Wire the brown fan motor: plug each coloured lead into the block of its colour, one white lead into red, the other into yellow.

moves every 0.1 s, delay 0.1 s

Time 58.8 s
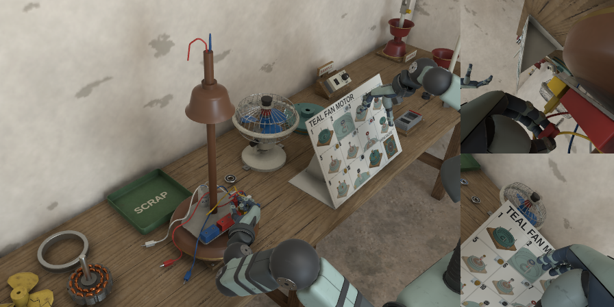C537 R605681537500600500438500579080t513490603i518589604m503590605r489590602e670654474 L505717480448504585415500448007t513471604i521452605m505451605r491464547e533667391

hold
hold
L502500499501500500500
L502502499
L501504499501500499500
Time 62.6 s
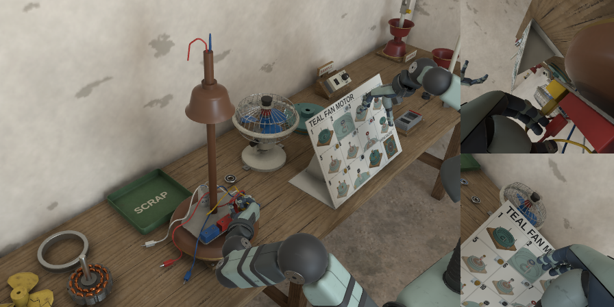C537 R605681537500600500438500579080t513490603i518589604m503590605r489590602e670654474 L504717481448516584415500448016t512475604i520446605m505447605r491466555e537664392

Lt500497500i500504500m500503500
Lt500496500i500506500m500505500
Lt500496500
Lt500496500i500506500m500505500
Lt500496500i500503500m500505500
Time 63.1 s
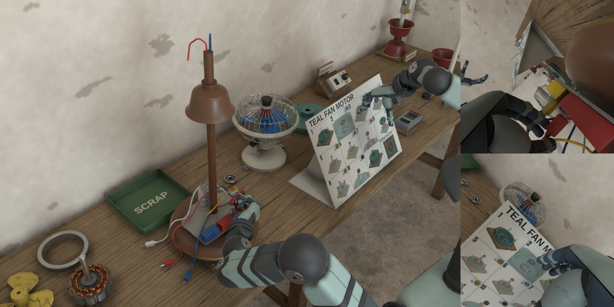C537 R605681537500600500438500579080t513490603i518589604m503590605r489590602e670654474 L504717481448516584415500448008t513471604i520451606m505451605r492466555e537664391

Lt500501500i500501499m500505500
Lm500505500
Lm500505500
Lm500505500
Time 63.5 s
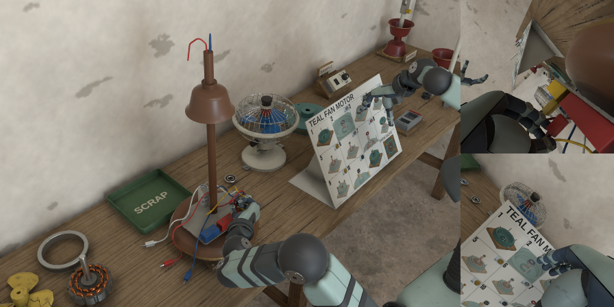C537 R605681537500600500438500579080t513490603i518589604m503590605r489590602e670654474 L504717481448516584415500448005t512472605i520452605m506457605r492466555e537664391

Lt500496499m500501499
Lt501489497i499505498m499503497r500500499
Lt502483495i498508498m499506496r500500497
hold
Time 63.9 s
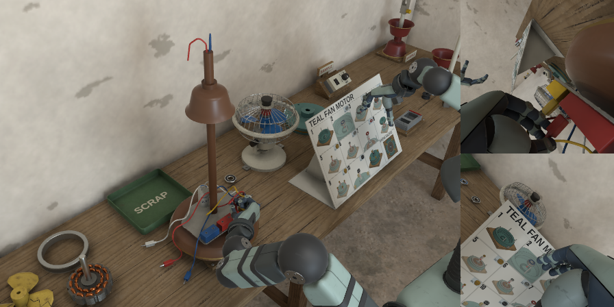C537 R605681537500600500438500579080t513490603i518589604m503590605r489590602e670654474 L504717481448516584415500448003t512470604i520452605m505458605r492466555e537664391

L500500499
L500501499t502485495i498508497m499507497r500500498
L500502500t502484494i498509496m499508496r500500498
L500505500t503483494r500500498
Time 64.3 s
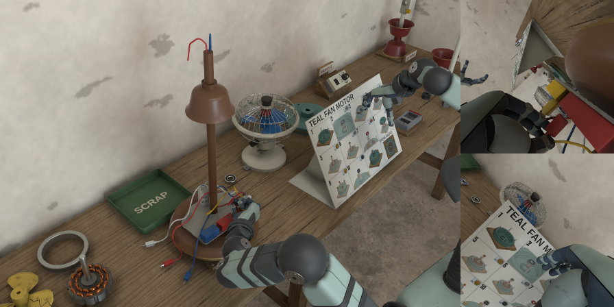C537 R605681537500600500438500579080t513490603i518589604m503590605r489590602e670654474 L504718481448516584415500448001t512469604i519452606m506459605r492466552e537664392

L499508499i499510497m498508496r500500498
L498511499t503482493r500500498
L497513500r500499498
L496515500
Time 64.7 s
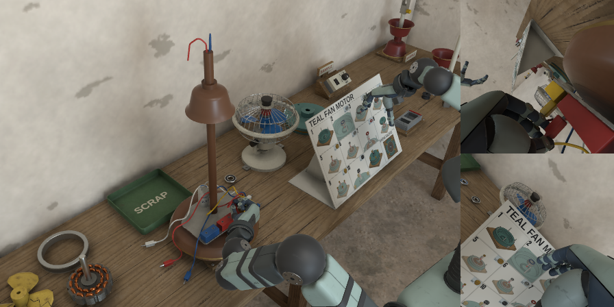C537 R605680536500600501438499579080t513490603i518589604m503590605r489590602e670654474 L504719481449515585415500448000t510469604i520453606m502460605r492466549e535666392

L495517499
L494515498i498510496r500499498
hold
L494514498
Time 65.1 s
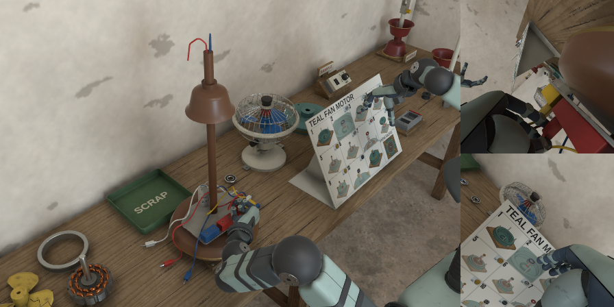C537 R605680536500600501438499579080t513490603i518589604m503590605r489590602e669654474 L504720481449514585414500448000t508468603i521451606m502460605r491465548e533667393

hold
hold
L498501499t506488496i498510496m503507496r500499500
L501491500t506490497i498509497m503506497
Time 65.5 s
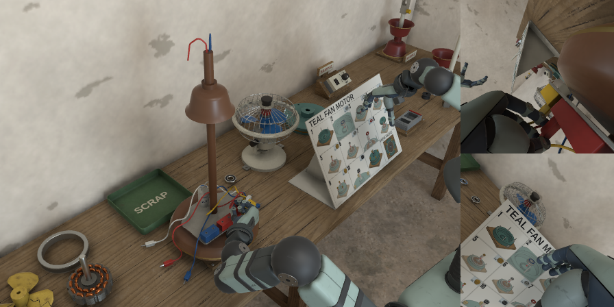C537 R605681537500600500438500579080t513490603i518589604m503590605r489590602e669654474 L504720481449515585414500448000t508467603i521451606m502459605r491464547e534666393

L502491500t505491497m502505497
Lt503492497i498508497
L502495498t502493498
Li498507497m500504498
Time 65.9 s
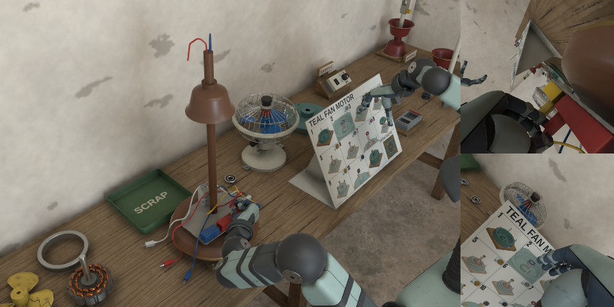C537 R604681537500600500438500579080t513490603i518589604m503590605r489590602e670654474 L504719481448517584415500448000t513467604i521451606m505460605r491463547e537665392

hold
Lt501490497i498509497m500505498
L502496498t501485494i497511496m499507496
L502495498
Lt501485494i497512496
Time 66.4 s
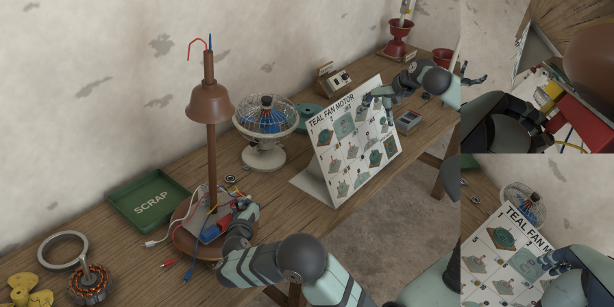C537 R604681537500600500438500579080t513490603i518589604m503590605r489590602e670654474 L504718481448516584415500448000t514466604i521451606m506462604r491463547e537664392

hold
hold
L500508498
L498515497
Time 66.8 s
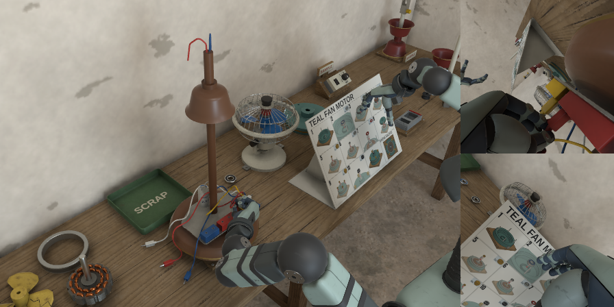C537 R605681537500600500438500579080t513490603i518589604m503590605r489590602e670654474 L504717481448515584415500448000t516465603i520455605m506463604r491463547e536665392

L497519497
L496521497t500486494
hold
L496520497
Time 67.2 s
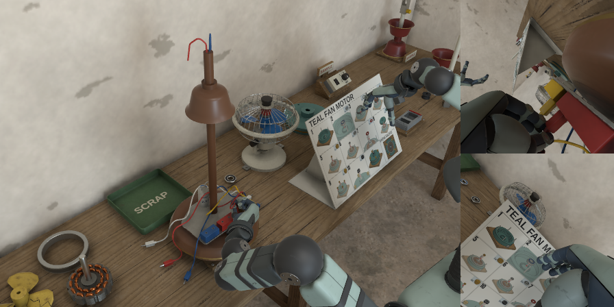C537 R606680536500600501438499579080t513490603i518589604m503590605r489590602e670654474 L504718481449512585414501448000t514465604i519455605m505464603r491463547e534667393

hold
hold
L499510498
L502501499t500494497i500501499m500497500r500501502
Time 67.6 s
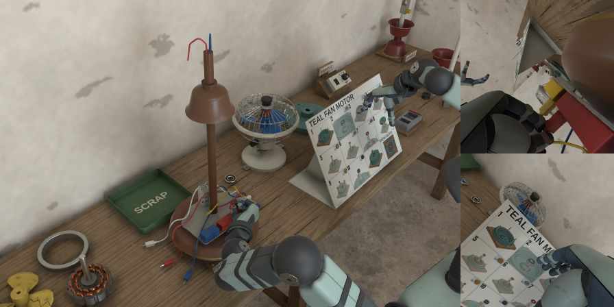C537 R605681537500600500438499579080t513490603i518589604m503590605r489590602e669654474 L504718481449512585414501448000t514465604i519455605m505464603r491463547e535666392

L505499495t499509501i501489501m501483503r500502505
L507498489t498520501i502481501m500474503r500501506
L510498481500500497500t499522501i501481500m500475502r500502506
L509497475501500494500m499483500r500501504
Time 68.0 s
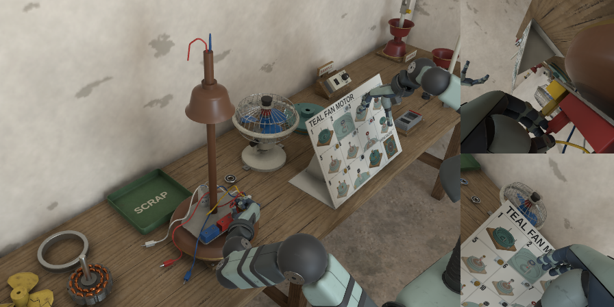C537 R604681537500600500438500579080t513490603i518589604m503590605r489590602e669654474 L506717479448516584415501448020t513476604i520443606m506446606r492465552e538663389

L501500469502500490500t500507500m499493500r500501503
L491502465502500486500t500501500i500499500m500498500
L477503464501499481500
L466504467500498478500
